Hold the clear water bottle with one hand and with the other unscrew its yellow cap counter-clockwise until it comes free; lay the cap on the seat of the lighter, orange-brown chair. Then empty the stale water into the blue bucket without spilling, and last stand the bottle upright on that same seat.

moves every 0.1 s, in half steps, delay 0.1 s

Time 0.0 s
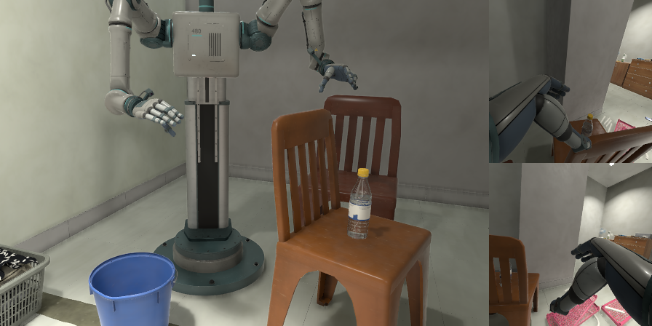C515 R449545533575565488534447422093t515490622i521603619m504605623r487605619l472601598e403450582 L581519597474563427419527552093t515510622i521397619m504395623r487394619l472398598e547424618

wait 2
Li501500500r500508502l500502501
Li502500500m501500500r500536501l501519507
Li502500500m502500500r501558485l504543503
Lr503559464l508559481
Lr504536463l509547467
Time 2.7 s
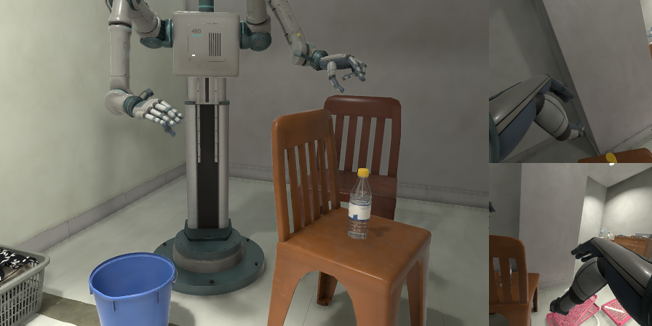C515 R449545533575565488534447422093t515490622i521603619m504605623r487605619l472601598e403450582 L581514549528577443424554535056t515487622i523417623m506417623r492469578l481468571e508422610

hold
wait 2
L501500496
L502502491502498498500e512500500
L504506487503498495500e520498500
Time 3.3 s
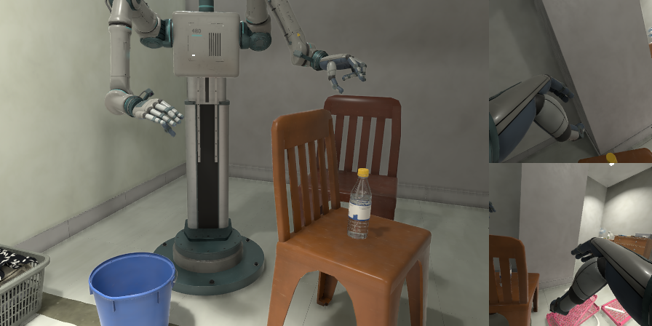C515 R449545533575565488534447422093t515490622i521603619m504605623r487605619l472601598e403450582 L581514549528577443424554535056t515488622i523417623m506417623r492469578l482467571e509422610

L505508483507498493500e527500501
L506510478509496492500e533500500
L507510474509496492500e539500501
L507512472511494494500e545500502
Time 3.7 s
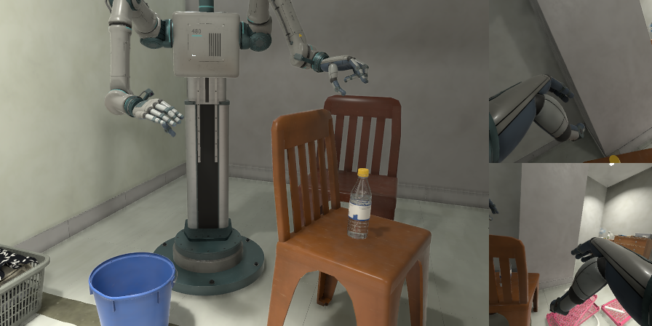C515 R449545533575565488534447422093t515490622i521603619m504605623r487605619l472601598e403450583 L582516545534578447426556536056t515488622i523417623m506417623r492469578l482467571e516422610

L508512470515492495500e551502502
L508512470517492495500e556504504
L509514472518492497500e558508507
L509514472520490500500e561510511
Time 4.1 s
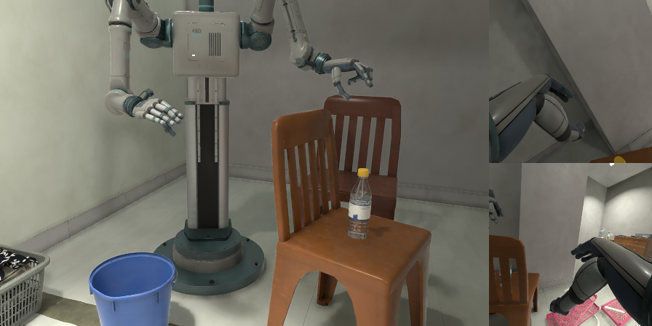C515 R449545533575565488534447422093t515490622i521603619m504605623r487605619l472601598e403450582 L584518539539582458426555539056t515488622i523417623m506417623r492469578l482467571e528423610

L509512474525492505500e563510512
L510510476526494509500e562512515
L508508478525494512500e562516517
L507506482525496514500e560518517
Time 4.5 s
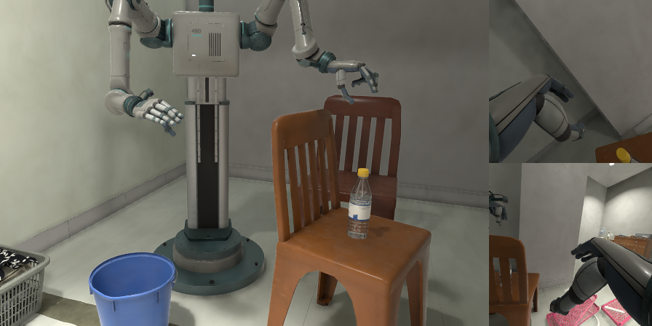C515 R449545533575565488534447422093t515490622i521603619m504605623r487605619l472601598e403450583 L586521533537590475421544543057t515488622i523417623m506417623r492469578l482467571e542426613

L507502484524500518500e559518519
L507500484522504520500e555520522
L508496486521506523500e553524522
L508494488517508523500e547522524
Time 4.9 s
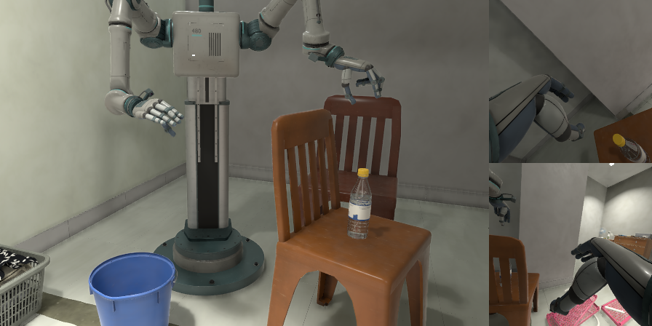C515 R449545533575565488534447422093t515490622i521603619m504605623r487605619l472601598e403450582 L587521530524597491417526549057t515488622i523417623m506417623r492469578l482467571e554431617

L508490488512510522500e541520521
L508488490510510520500e536520520
L507490495508510519500e532520518
L507492497505510515500e525516516
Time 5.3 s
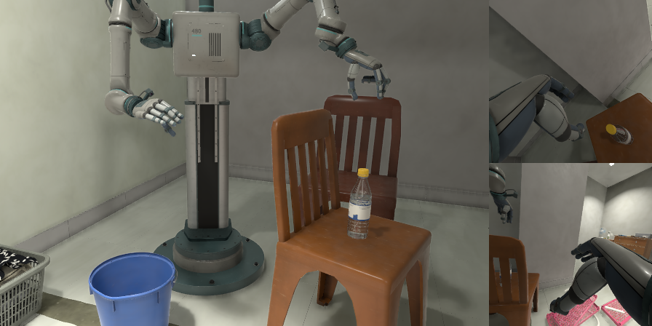C515 R449545533575565488534447422093t515490622i521603619m504605623r487605619l472601598e403450583 L588519528508600498418508557057t515488622i523417623m506417623r492469578l482467571e561435622

L507490495502508512500e521514512
L505492495502506508500
L504496499501504506500
L502498500500502502500
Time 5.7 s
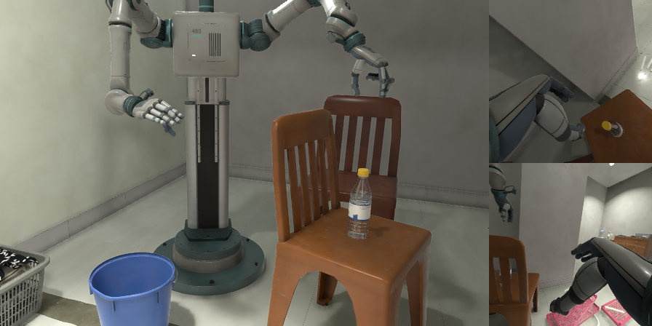C515 R449545533575565488534447422093t515490622i521603619m504605623r487605619l472601598e403450583 L589517527500600500421500561057t515488622i523417623m506417623r492469578l482467571e565437624

hold
hold
R500502500
R500508500e500508500 L498506500e500506500
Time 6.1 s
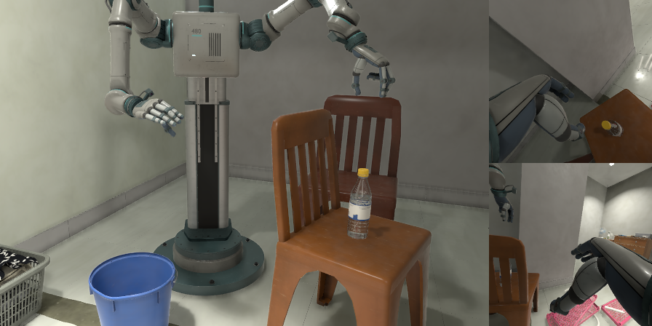C515 R449545533575565488534447422093t515490622i521603619m504605623r487605619l472601598e403450582 L589517527500600500421500562057t515488622i523417623m506417623r492469578l482467571e565437624

R500516500e500516500 L498518500e500518500
R500528500e500526500 L500528500e500530500
R500538500e500536500 L502538500e500538500
R500546500e500546498 L502546500e500544500
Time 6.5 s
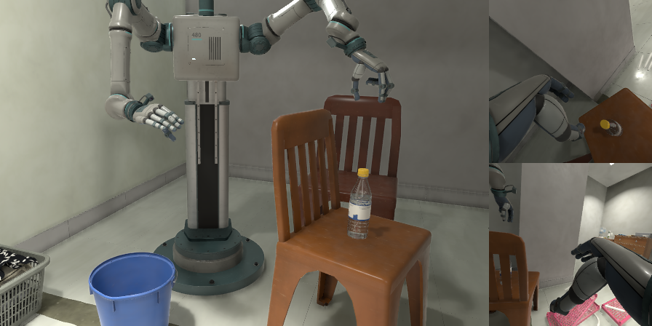C515 R449551533575565488534447422093t515490622i521603619m504605623r487605619l472601598e403456582 L589523527500600500421500562057t515488622i523417623m506417623r492469578l482467571e565443624

R500554500e499552496 L500554500e502548498
R500548500e500548498 L500548500e502544498
R500540500e500542500 L500542500e500540500
R500538498e500540500 L500540500e500540500
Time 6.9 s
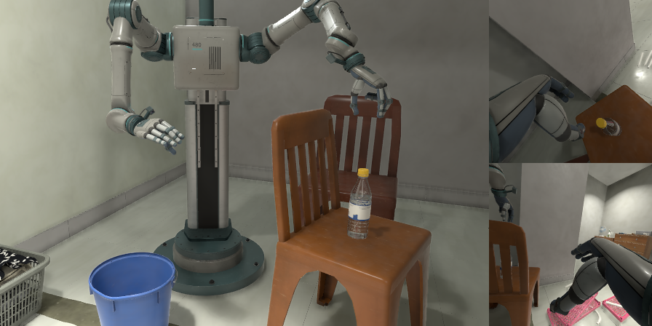C515 R449562533575565488534447422093t515490622i521603619m504605623r487605619l472601598e403466582 L589534527500600500421500562057t515488622i523417623m506417623r492469578l482467571e565453623

R500540500e500540500 L498540500e500540500
R500540500e500540500 L500538500e500540500
R500540500e500540500 L500540500e500540500
R500538500e500540500 L500538500e500540500
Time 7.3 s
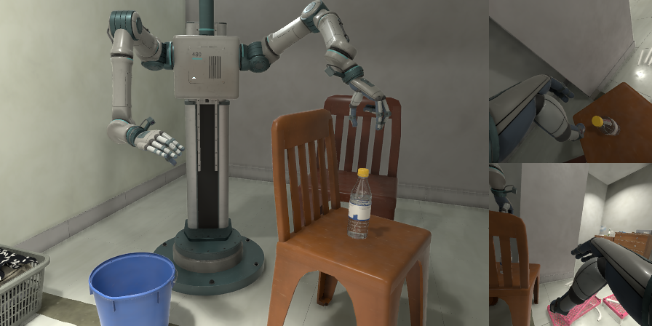C515 R449571533575565488534447422093t515490622i521603619m504605623r487605619l472601598e403475582 L589542527500600500421500562057t515488622i523417623m506417623r492469578l482467571e565462623

R500540500e500540500 L500540500e500540500
R500540500e500540500 L500540500e500540500
R500540500e500540500 L500540500e500540500
R500540500e500540500 L500540500e500540500
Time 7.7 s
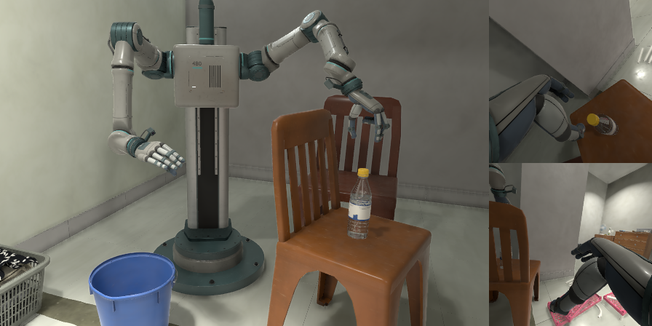C515 R449579533575565488534447422093t515490622i521603619m504605623r487605619l472601598e403484582 L589551527500600500421500562057t515488622i523417623m506417623r492469578l482467571e565470623

R500538500e500538500 L500540500e500540500
R500538500e500538500 L500538500e500538500
R500536500e500538500 L500536500e500538500
R500538500e500538500 L500538500e500538500
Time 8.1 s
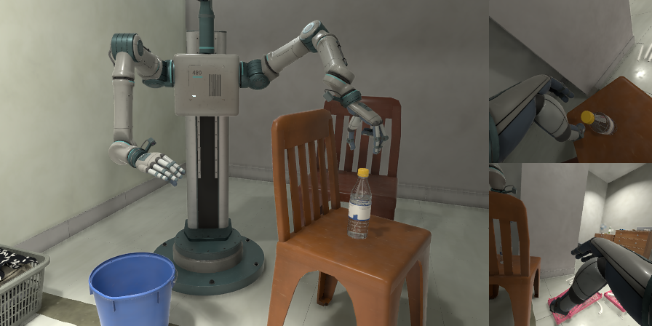C515 R449588533575565488534447422093t515490622i521603619m504605623r487605619l472601598e403493582 L589560527500600500421500562057t515488622i523417623m506417623r492469578l482467571e565479623

R500538500e500538500 L500538500e500538500
R500538500e500538500 L500538500e500538500
R500534500e500534502 L500532500e498536502
R500524500e501526504 L500524500e499534504
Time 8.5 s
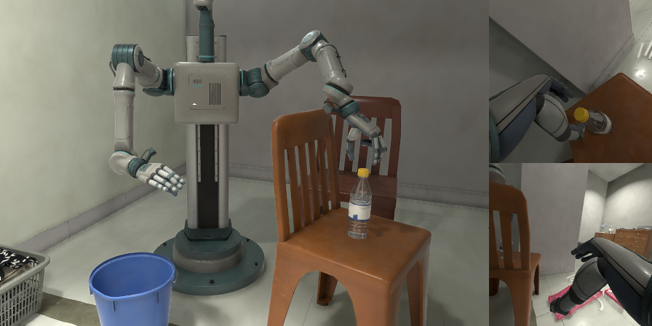C515 R449596533575565488533447422093t515490622i521603619m504605623r487605619l472601598e403501582 L589568527500600500421500562057t515488622i523417623m506417623r492469578l482467571e565487623

R500514500 L500514500e498522502
hold
hold
hold
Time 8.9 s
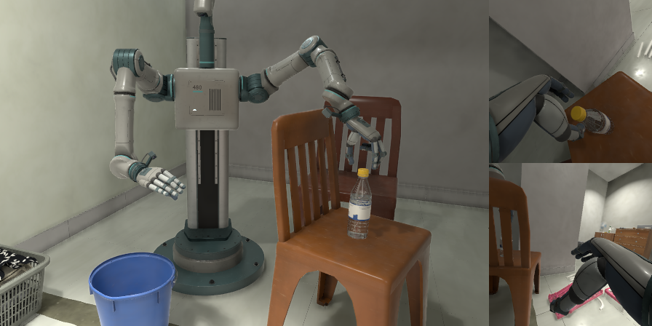C515 R449597533575565488533447422093t515490622i521603619m504605623r487605619l472601598e403502583 L589569527500600500421500562057t515488622i523417623m506417623r492469578l482467571e565490624

hold
hold
L506510499t500495500i500504500m500505500
L510518498
L512522500i500504500m500505500
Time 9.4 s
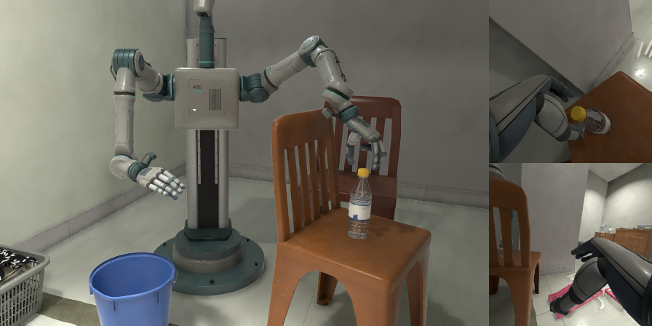C515 R449598533575565488534447422093t515490622i521603619m504605623r487605619l472601598e403502583 L590570527500600500421500562052t515486622i523419623m506419623r492469578l482467571e565491623

L510522498i500504500m500505500
L504518499i500504500m500505500
L500512500t500502500i500505500m500504500
L500506500t500504500i500506500m500504500
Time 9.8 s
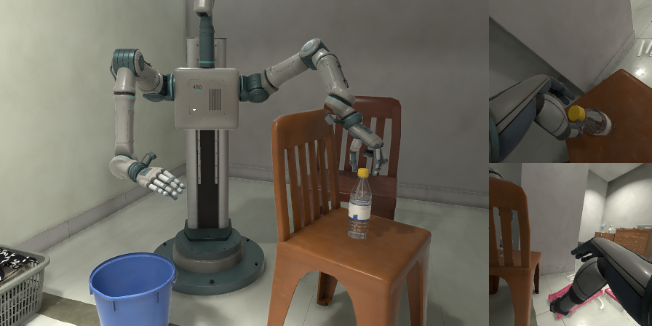C515 R449598533575565488534447422093t515490622i521603619m504605623r487605619l472601598e403503583 L591575527500600500421500562044t515483622i523424623m506426623r492469578l482467571e566493622

Li500506500m500504500
Li500506500m500504500
Li500506500m500504500
Li500506500m500504500
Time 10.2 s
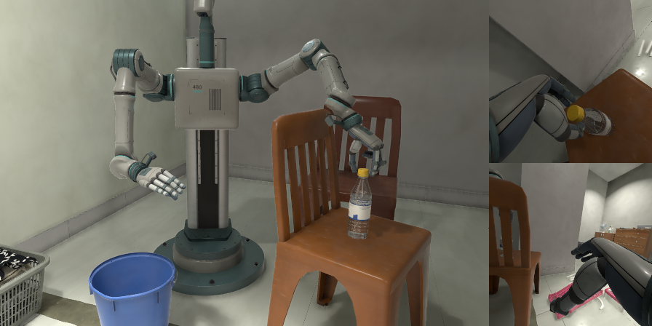C515 R449598533575565488534447422093t515490622i521603619m504605623r487605619l472601598e403503583 L591575527500600500421500562041t515487622i523431623m506430623r492469578l482467571e566493622

Li500506499m500504500
Li500506499m500504500
Lm500504500
Lm500504500
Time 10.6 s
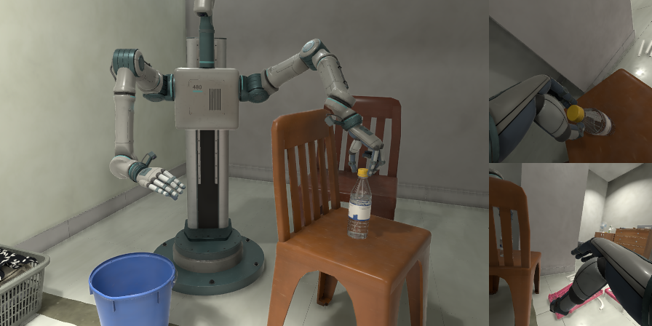C515 R449598533575565488534447422093t515490622i521603619m504605623r487605619l472601598e403503583 L591575527500600500421500562035t516487622i523439622m506436623r492469578l482467571e566493622

Li500497501m500504500
Lm500504500
Lm500504500
Lt500495499i500502499m500501499l501500500
